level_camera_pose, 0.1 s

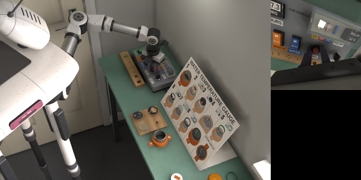R 47 1454 1399, 0 100 0, 80 0 -61, 25. Base. Camera 1514, -2 76 65, 100 3 0
R512863600500600500580500439025 B500500500

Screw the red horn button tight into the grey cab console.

R512863600500600500544500410000
